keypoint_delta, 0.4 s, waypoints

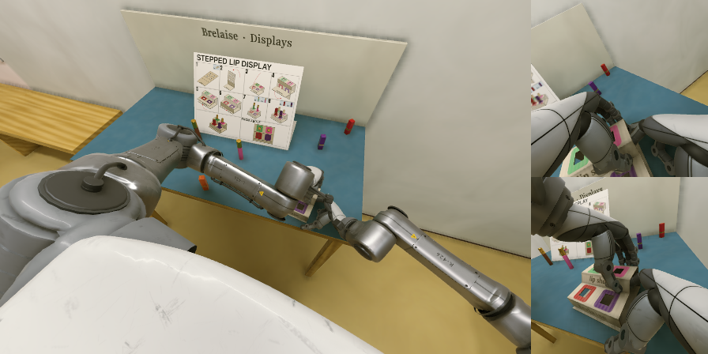R 136 630 300, -71 69 15, 27 7 96, 92, tips 11 6 134, 27 113 135, 17 114 133, -11 35 73. L 162 591 360, 13 99 -4, -46 2 -89, 54, tips 13 -15 134, 25 -85 136, 7 -86 135, -12 -86 131. Base. Camera 648, 0 81 59, 100 0 0

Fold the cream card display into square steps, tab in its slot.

R497505505505501494502510485t500500500i498500500m490497503r500500500 L501510502502500506497499498t500497500i500503500m500501500r500500500 B500500500
